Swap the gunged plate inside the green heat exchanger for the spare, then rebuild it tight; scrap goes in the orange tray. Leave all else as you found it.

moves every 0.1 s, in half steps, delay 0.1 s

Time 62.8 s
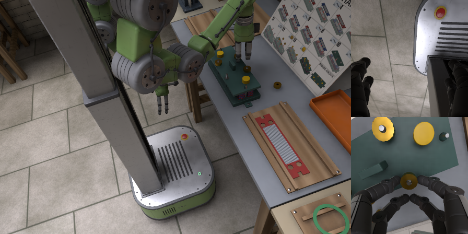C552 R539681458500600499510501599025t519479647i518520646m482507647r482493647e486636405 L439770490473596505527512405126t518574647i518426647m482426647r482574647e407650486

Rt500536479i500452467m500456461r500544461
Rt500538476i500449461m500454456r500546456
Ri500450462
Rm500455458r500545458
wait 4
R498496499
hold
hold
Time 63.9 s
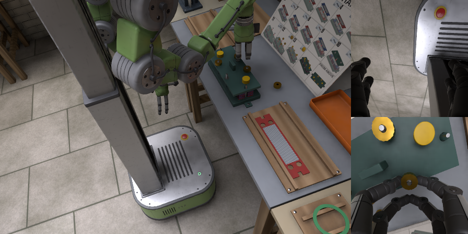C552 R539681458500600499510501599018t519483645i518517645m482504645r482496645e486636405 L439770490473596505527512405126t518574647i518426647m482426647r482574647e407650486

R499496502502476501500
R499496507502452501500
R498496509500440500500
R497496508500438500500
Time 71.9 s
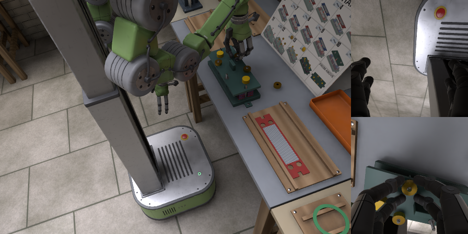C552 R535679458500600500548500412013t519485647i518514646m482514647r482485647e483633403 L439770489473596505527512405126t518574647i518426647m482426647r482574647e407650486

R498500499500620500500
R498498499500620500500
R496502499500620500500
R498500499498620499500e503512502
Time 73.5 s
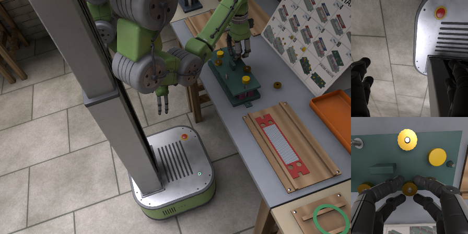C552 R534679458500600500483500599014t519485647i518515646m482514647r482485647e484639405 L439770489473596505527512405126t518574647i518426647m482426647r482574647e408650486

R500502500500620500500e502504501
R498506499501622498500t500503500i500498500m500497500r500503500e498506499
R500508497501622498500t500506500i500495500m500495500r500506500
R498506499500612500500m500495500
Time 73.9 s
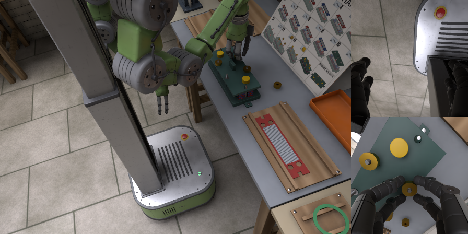C552 R535680458500600500565500576013t519486647i518514646m482514647r482486647e484639405 L439770490473596505527512405126t518574647i518426647m482426647r482574647e407650486

R500504500500572500500t500506500i500495500m500494500r500506500
R500502500500520500500t500506500i500495500m500494500r500506500
R498500499500456500500i500495500
R498500499500408500500t500501499i500497500m500498499r500502499
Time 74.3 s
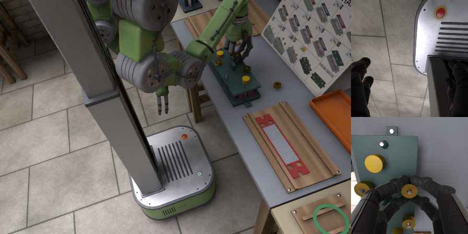C552 R535681458500600500594500534000t519493647i518509647m482508647r482492647e484642405 L439770490473596505527512405126t518574647i518426647m482426647r482574647e407650486

R498500499500384500500t500515492i500479489m500478488r500522488
R498500499500378500500t499527482i500462473m500461472r500539471e495474494 Le500502500
R498498499500378500500t499535473i500453457m500453457r500548456
R498498499500380500500t499530476i500456460m500457460r500545459
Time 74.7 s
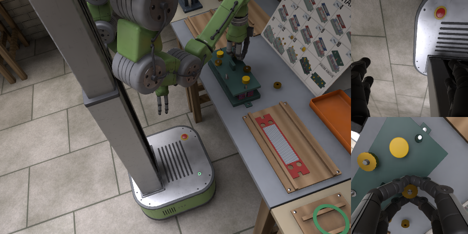C552 R535681458500600500546500589000t519499644i518505646m482502645r482497645e484639404 L439770490473596505527512405126t518574647i518426647m482426647r482574647e407650486

R498496499500380500500t499529477i500455460m500457461
R498496499500380500500
R498498499499380502500
R498498499499380502500t499528479
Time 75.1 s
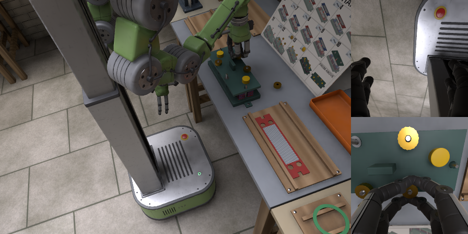C552 R535681458500600500462500592000t520501643i518507646m482502645r482495646e483634403 L439770490473596505527512405126t518574647i518426647m482426647r482574647e407650486

R498498499502380501500i500453458e497472498 Le500502500
R498498499502380501500e497482498
R497498498500380500500e498494499
R497498498500380500500r500547457
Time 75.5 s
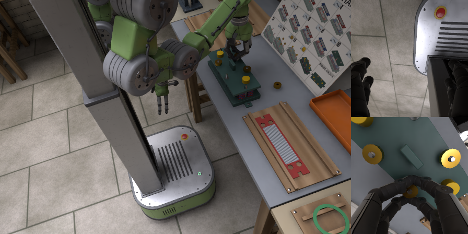C552 R535681458499600500405499530000t520501643i518508647m482501644r482495647e482630403 L439770490473596505527512405126t518574647i518426647m482426647r482574647e407650486

R498498499500378500500e500498500
R500498497500380500500m500458462e500504500 Le506498499
R498498496500380500500e500508500
R500498497500380500500
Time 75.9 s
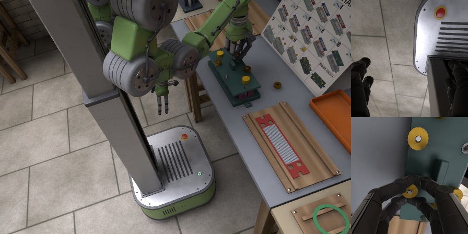C552 R535681458500600500415500447000t520501643i518508647m482501644r482493647e482630403 L439770490473596505527512405126t518574647i518426647m482426647r482574647e407650486

R500500497500380500500r500549456e500498500
R500498497500380500500e500502500
R500498497500380500500e500504500
R501498498500380500500
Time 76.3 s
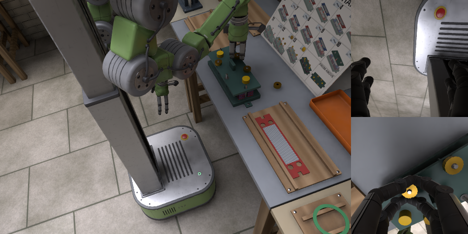C552 R534681458500600500486500401000t520501643i518508647m482501644r482493648e482630403 L439770490473596505527512405126t518574647i518426647m482426647r482574647e407650486

R501498498500378500500e500498500
R500500497502378501500 Le506498499
R501498498502380501500e500500500
R500498500500388500500t498527479i500452458m500459463r500548456 Le506496499
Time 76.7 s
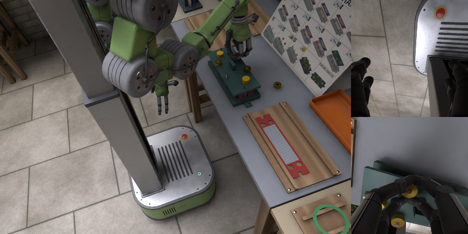C552 R534680458500600500567500426000t520501643i518509647m482501644r482493648e482629403 L439770489473596505527512405126t518574647i518426647m482426647r482574647e407650486

R498500499500428500500t498518487i500461471m500469476r500539470e502504501
Rt499500498i500484490m500492494r500515490 Le503498500
R498500499500496500500t499486503i500503498m500511502r500495498
R498498499t499484505i500507500m500513503r500493499
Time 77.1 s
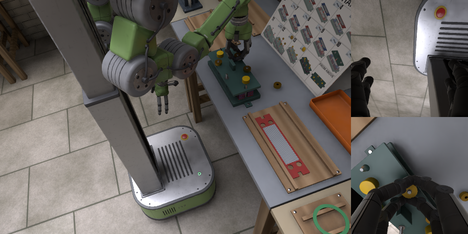C552 R535681458500600500596500470000t519502642i518507647m482501644r482492647e482629403 L439770489473596505527512405126t518574647i518426647m482426647r482574647e407650486

Rt499485505i500508501m500514504
Rt499491503i500507501m500511503r500494501
Rt500497501i500503501m500505501r500498501
Rt500501500i500501500m500501500
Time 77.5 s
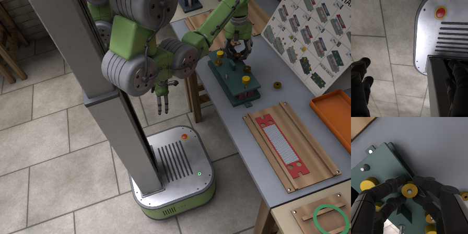C552 R534680458500600500596500470013t518485647i518514646m482514647r482486646e482629403 L439770489473596505527512405126t518574647i518426647m482426647r482574647e408650486

Ri500499500m500499500
Ri500499500
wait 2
R500494500500548500500
R500488500500596500500
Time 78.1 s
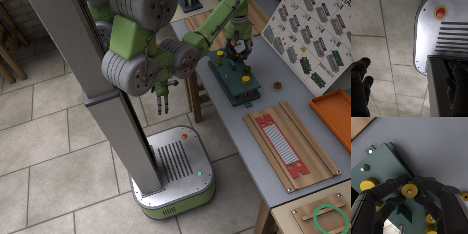C552 R534680458500600500595500470013t518485647i518515647m482515647r482485647e482629403 L439770489473596505527512405126t518574647i518426647m482426647r482574647e407650486

R500490500500618500500
R501496498500620500500
R501500498500622500500
R500500500500620500500
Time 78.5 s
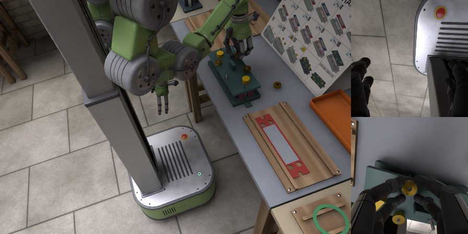C552 R534679458499600500548500412013t518485647i518515647m482515647r482485647e483632403 L439770490473596505527512405126t518574647i518426647m482426647r482574647e407650486

R498500499498618499500
R498498499498620499500
R496502499500620500500
R498500499501620498500
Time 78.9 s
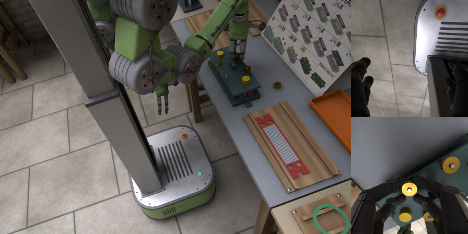C552 R535679458500600500454500411013t518485647i518515647m482514647r482485647e484637404 L439770490473596505527512405126t518574647i518426647m482426647r482574647e407650486

R500498500500620500500e502506501 Le500502500
R500498500500620500500e503496502
R500500500500620500500e500498500
R498502499500622500500e502502501
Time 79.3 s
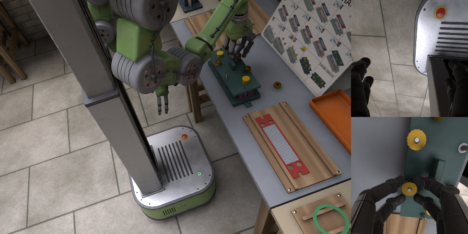C552 R535679458500600500403500477012t518485647i518513646m482514647r482485647e484638405 L439770489473596505527512405126t518574647i518426647m482426647r482574647e407650486

R498500499500622500500e500500500
R500498500500620500500e502498501
R500498500500620500500e502500501
R501500498500620500500e502500501
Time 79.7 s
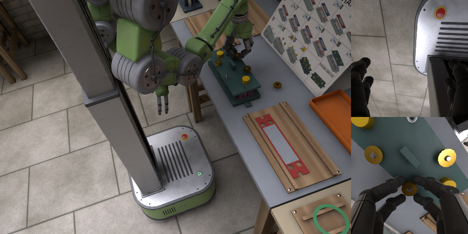C552 R534679458500600500414500551013t518485647i518514647m482514647r482485647e484638405 L439770489473596505527512405126t518574647i518426647m482426647r482574647e407650486

R500500497500620500500e500500500
R498500499500620500500e500500500
R498500499500620500500e500500500
R500500500498622499500e502500501
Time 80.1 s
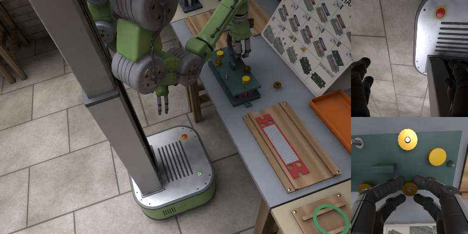C552 R534679458499600500483500599013t518485647i518514647m482514647r482485647e484639405 L439770489473596505527512405126t518574647i518426647m482426647r482574647e407650486

R500502500498620499500e500502500
R500506500501620498500t500503500i500497500m500497500r500504500e497504498
R500508497501620498500t500506500i500495500m500495500r500506500 Le504498498
R500506497500612500500i500495500m500494500r500506500
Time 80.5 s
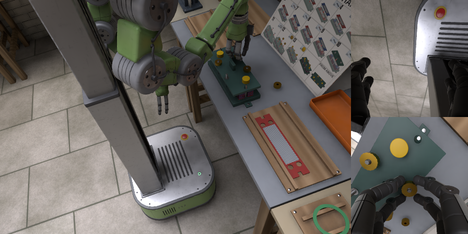C552 R535680458500600500565500576012t518486647i518514647m482514647r482486647e484639405 L439770490473596505527512405126t518574647i518426647m482426647r482574647e407650486

R498504499500574500500t500506500i500495500m500494500r500506500
R500502500500520500500t500500499i500495500m500494500r500506500
R498500499500456500500t500502499i500498499m500498499r500502499
R500500497500408500500t500515492i500479489m500478488r500522488
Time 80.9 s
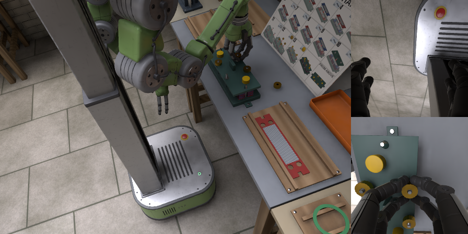C552 R535681458499600500594501534000t518492647i518508647m482508647r482492647e484641405 L439770490473596505527512405126t518574647i518426647m482426647r482574647e408650486

R498500499500384500500t500528483i500463473m500462472r500539471
R500498500500380500500t500534475i500454459m500454459r500547458
R498496499502378501500t499529478i500457462m500459463r500544461
R498496499502380501500r500544460
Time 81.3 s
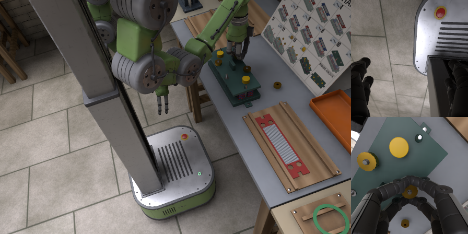C552 R535681458500600499546501589000t519499643i518505645m482502644r482496645e484638404 L439770490473596505527512405126t518574647i518426647m482426647r482574647e407650486

R498496499500380500500i500456461e495472496 Le500502500
R498496499500380500500
R498498499500380500500i500455460
R498498499500380500500
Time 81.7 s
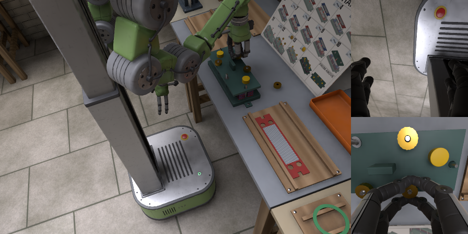C552 R535681458500600500462500592000t520500643i518506646m482502644r482496645e483633403 L439770490473596505527512405126t518574647i518426647m482426647r482574647e407650486

R498496499500380500500t499525481
R498496499500378500500
R498498499500380500500i500454459e500494500
R498498499500380500500e500504500 Le504498501
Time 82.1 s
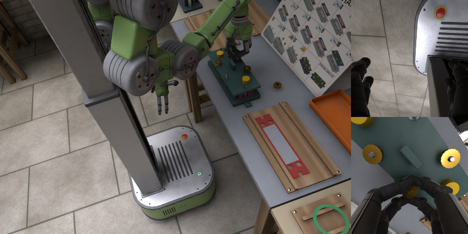C552 R535681458500600500405500530000t520502641i518507647m482501644r482496646e482630403 L439770490473596505527512405126t518574647i518426647m482426647r482574647e407650486

R498498499500380500500
R498498499500380500500e500500500
R500498497500378500500i500453458
R500498497500380500500m500460464r500546459e500502500
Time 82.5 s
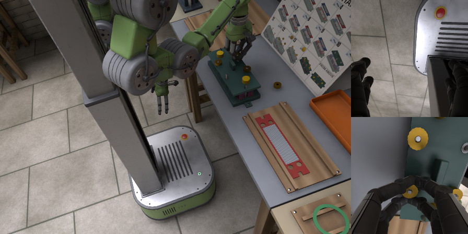C552 R535681458500600500421500438000t520502641i518508647m482501643r482495646e482630403 L439770490473596505527512405126t518574647i518426647m482426647r482574647e407650486

R500498497500380500500e500504500 Le503498500
R500498497500380500500
R500498497499380502500m500460465r500547458e500498500
R500500497499378502500r500547457
